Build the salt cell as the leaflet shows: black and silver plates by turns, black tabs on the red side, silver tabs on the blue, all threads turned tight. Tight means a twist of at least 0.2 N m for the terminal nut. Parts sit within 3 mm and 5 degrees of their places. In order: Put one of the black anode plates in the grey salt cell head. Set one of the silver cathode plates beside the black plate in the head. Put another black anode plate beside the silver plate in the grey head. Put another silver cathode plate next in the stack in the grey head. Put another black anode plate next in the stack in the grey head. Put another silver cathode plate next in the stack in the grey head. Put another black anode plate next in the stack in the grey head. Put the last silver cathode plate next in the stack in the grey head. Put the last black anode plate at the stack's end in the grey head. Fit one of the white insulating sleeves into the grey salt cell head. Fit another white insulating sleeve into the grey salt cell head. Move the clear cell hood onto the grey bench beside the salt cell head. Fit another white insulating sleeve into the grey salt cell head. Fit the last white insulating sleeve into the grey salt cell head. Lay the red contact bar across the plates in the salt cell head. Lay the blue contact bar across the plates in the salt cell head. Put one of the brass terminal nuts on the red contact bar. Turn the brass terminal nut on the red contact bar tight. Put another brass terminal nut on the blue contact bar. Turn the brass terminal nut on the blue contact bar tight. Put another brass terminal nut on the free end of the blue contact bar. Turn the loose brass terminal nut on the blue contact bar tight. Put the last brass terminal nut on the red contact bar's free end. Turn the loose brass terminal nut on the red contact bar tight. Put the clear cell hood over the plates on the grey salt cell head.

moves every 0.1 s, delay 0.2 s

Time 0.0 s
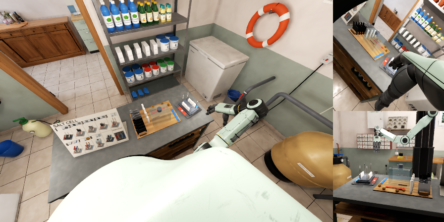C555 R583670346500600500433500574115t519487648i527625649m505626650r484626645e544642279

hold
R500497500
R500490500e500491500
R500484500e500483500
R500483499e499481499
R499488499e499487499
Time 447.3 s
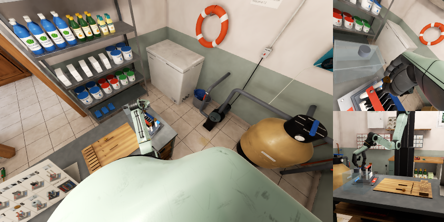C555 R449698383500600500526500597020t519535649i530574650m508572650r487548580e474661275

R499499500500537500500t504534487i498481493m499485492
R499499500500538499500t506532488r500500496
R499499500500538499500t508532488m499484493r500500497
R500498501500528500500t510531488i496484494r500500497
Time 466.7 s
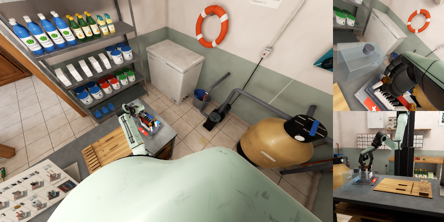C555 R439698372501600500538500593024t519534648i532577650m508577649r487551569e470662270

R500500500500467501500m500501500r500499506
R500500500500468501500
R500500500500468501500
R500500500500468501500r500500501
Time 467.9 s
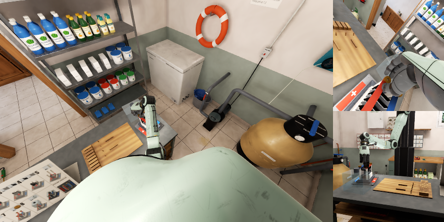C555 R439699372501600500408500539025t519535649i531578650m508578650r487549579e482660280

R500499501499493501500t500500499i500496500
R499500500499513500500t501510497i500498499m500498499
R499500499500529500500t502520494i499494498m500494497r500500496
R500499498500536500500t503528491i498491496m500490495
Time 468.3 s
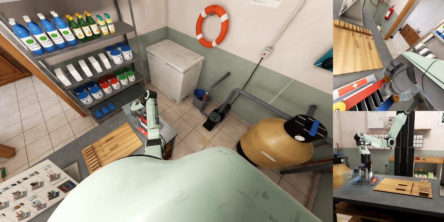C555 R439699372500600500402500518018t519536649i531573650m508573650r487549580e481655288

R499499498500537500500t504529490i498489496m499489495
R498499499500536500500r500500497
R497499499501535500500t506525491r500500497
R497499500501534500500t507524492i498490497m500491496r500500497
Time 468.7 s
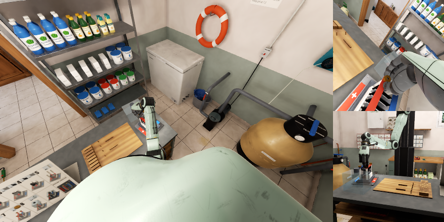C555 R440699372500600499421501562014t517540648i531573649m507572649r487549576e481661277

R498499500501532500500t507522493m501493497r500501497
R497499500501532500500t506521493i498491497r500501497
R497499501500532500500t505520494m500494497r500501497
R497499501500533500500t505519494i499491497r500501497
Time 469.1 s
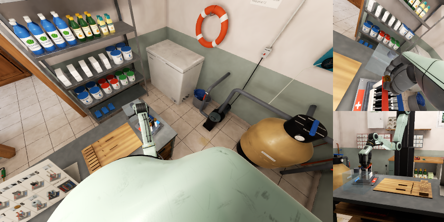C555 R440699372500600500467500594014t518539648i531574649m508571649r487550571e479665266

R497499501501533499500t505518494i499492497m500495497
R497499501501533499500m500495498r500501498
R498499501500534500500
R498499502500535500500
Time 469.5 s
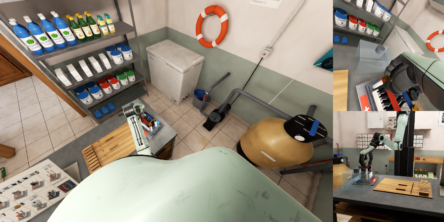C555 R439699372500600500517500599014t518539648i531574649m507572648r487551568e474664267

R498499502500536499500t506519494i498490497m500493497
R498499502500538499500
R499499502500540499500
R499499502500541500500
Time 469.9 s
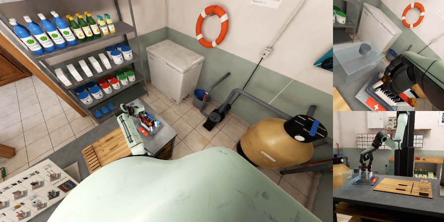C555 R439699372500600500566500575014t518540648i531574649m507571649r487551567e466660274

R499499502500541500500
R500498502499534499500
R500498502499518499500
hold
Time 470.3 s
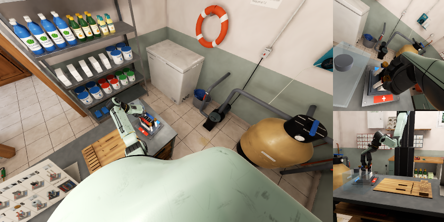C555 R439699372500600500596500527014t519540648i531574649m507571648r487551567e457650287

R501498501500501500500
hold
Rt503512497i499494498m500497499
R501499502500498500500t500502500i500499500m500499500
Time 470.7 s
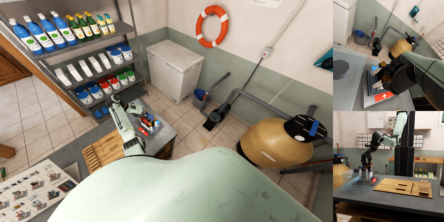C555 R439699372500600500597500522014t519539648i531574649m507571648r487551567e456649289

R501499502500496500500t500499500i500501500m500501500
R501499502500496500500m500501500
R500499502500490500500t500500499i500501500m500502500
R500500501500475500500i500501500
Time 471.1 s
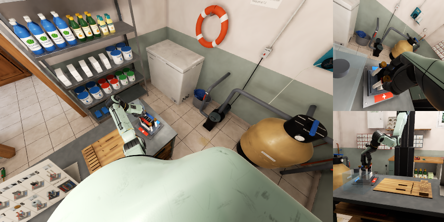C555 R439698372500600500596500527018t519537649i531575649m507572649r487551567e456650288

R500500500501463500500t500498499i500504500m500503499
R501500499501460500500i500502500m500503499
R501500499500461500500t501498500
R500500500500461500500t501498500m500502500r500499503
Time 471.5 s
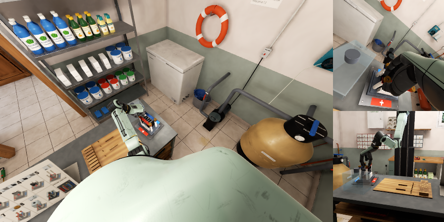C555 R439698372500600500572500569023t518535648i531578649m507576648r487551567e464658277

R500500500501463501500i500501500m501502501r500498507
R500501500501465501500r500497508
R500500500500466501500t500500501r500498508
R501500500500467501500t500500501m500501501
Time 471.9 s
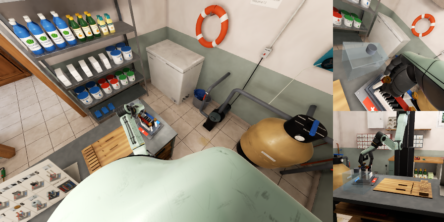C555 R439698372501600500523500597026t519533648i531578649m508578649r487549574e473663267

R501501500500468501500r500500504
R500501500500468501500
R500500500500468501500
R500500500500468501500
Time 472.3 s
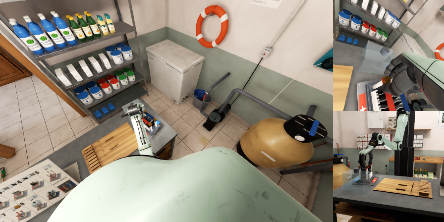C555 R439698372501600500479500598027t519533649i531579649m508579650r487548579e477664266

R500500500499468501500
R500500500499467500500
R500501500499466500500
R500501500499465501500t500502500m500499500
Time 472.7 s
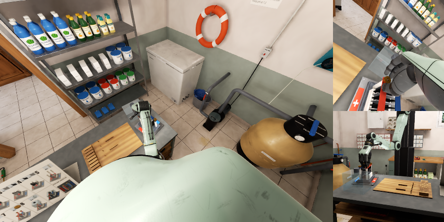C555 R439698372501600501430500572027t519533649i531579649m508579650r487548580e481663273

R500500500499463501500t500506500i500497501m500495500
R501499500499461500500
R500499501499468500500t500501500i499496500m500495500
Rt500502500m500499500
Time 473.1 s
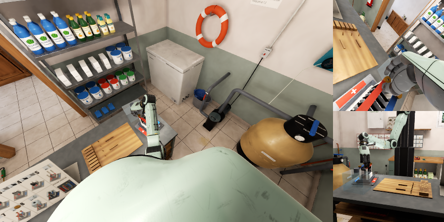C555 R439699372501600501403501523021t519536649i531577650m508575650r487548580e481656286

R499500499499504501500t500507498i499497499m500498499r500500499
R500499499499523501500t501515496i499494499m500496498r500500497
R500499499499535500500t502523492i499491497m500492496r500500496
R499499499500537500500t504523492i499490496m500492496
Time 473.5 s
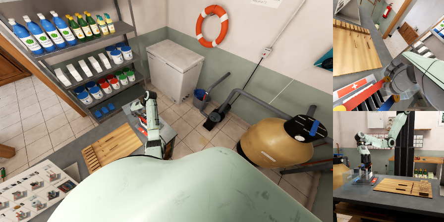C555 R439698372500600500402500519018t519537649i530574650m508573649r487548579e481655288

R498499499501536500500i499489496m500491496r500500496
R498499499501536500500t505521494
R498499499500535500500t505522493r500500497
R498499500500533500500r500501497
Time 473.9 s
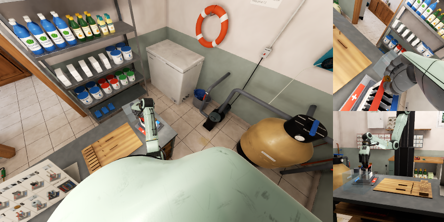C555 R439699372500600500431500573014t518539648i531573649m508572649r487548574e481663272

R498499500501532500500t505521493m499492497r500501497
R498499500501532500500t505519494i498491497m499493497r500501497
R498499500500532500500t505518494r500501497
R498499500500533499500m500493498
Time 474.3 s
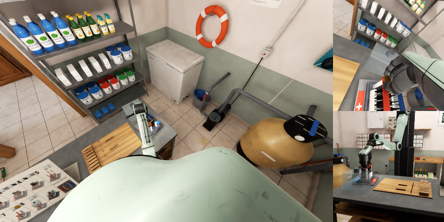C555 R439699372500600500474500597014t518539648i531573649m508572649r487549570e478665266

R498499500500533499500t505517495r500501498
R498499501501534500500r500502499
R498499501501535500500
R498499501500536499500i498492498m499494498
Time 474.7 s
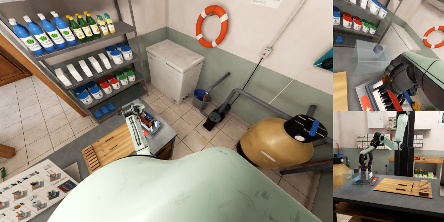C555 R439699372500600500518500598014t518539648i531574649m508572649r487550568e475664266

R498499501499538499500
R498499501500539500500t504516496m499495498
R499499501500540500500t504515496
R499499501499541499500t504514496m500496498
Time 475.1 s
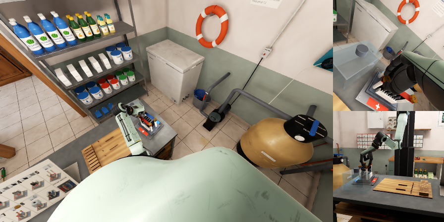C555 R439699372499600500573500569015t519539649i530574650m508571649r487552567e464658276

R499499501499539499500t504513496i499492498
R500499501500525499500t503512497i499493498
Rm500497499
R500499501500502500500
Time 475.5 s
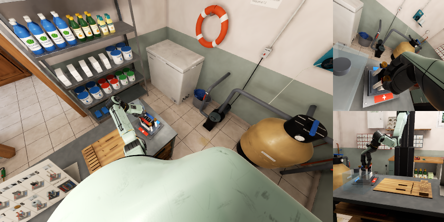C555 R439699372500600500597500523015t519539649i531574650m508572649r487552567e456649288

R500499501t503512497
Rt503511497
Rt503509498i499495499m500497499
R500499501500498500500t501503499i500498499m500499499
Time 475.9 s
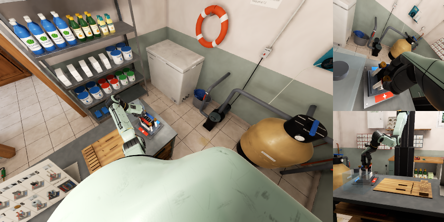C555 R439699372500600500598500522015t519539649i531574650m508572649r487552567e455649289

R500499500500496500500t500499500i500501500m500501500
R500499501500496500500
R500500501500494500500i500501500m500501500
R500501500500481500500t500499500i500501500m500501500
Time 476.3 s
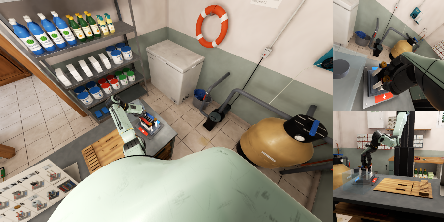C555 R439698372500600500597500526018t519537649i531576650m508573649r487552567e456650288

R500500499500467500500t500498500i500503500m500503500
R501500499500461500500t501494500i500504500m500505500r500499503
R501500500500460500500t501496500i500503500m500506500r500497507
R500500500500461501500i500501500m500504500r500497508
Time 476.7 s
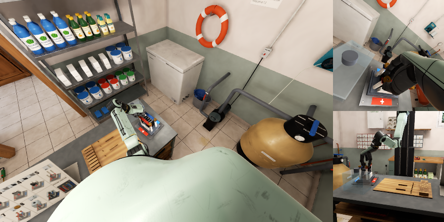C555 R439698372500600499577500564023t519535649i531578650m508576650r487552568e463657278

R500501500501462501500m501501500r500498508
R500501500501464500500t500501500
R500500499500466500500r500500504
R500500499500467501500
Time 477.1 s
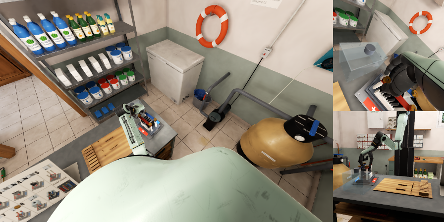C555 R439698372501600500528500596028t520532649i531579650m508580649r487548578e472663268

R501501500500468501500
R500501500500468501500
R500501500500468501500
R500501500500468501500
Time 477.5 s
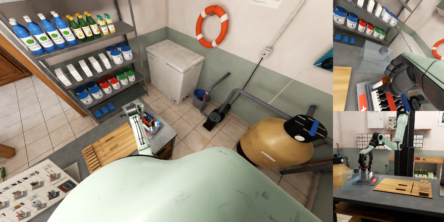C555 R439698372501600500478500598027t520533649i531579650m509580649r487548580e478664266

R500500500499468501500
R500500500499468501500
R500500500499466501500
R500501500499465501500
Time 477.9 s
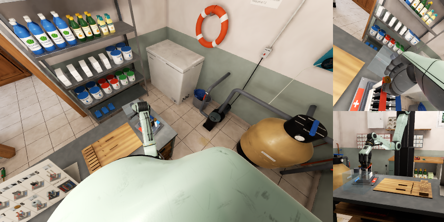C555 R439698372501600501439500579027t520533649i531579650m509580649r487548580e480664269

R500500500499464501500t500505500i500496500m500497501
R500500500499462500500t500506500i500495500m500496501
R500500500499463500500t500506500i500495500m500495500
R500499500498478500500t500502499i500499500m500499499
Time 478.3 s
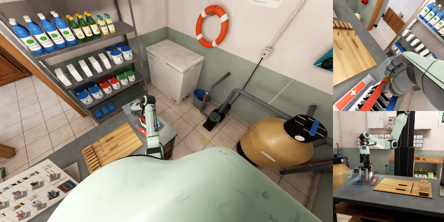C555 R439699372501600501404500528022t520536649i531576650m509577650r487548580e481657284

R500499500498496500500t500507497i500498499m499498498r500500499
R499499500499516500500t500514496i499495498m499495498r500500496
R499499499500532500500t501520494i499492497m499492497
R499499499500537501500t502529489i498488495m500489495r500500496
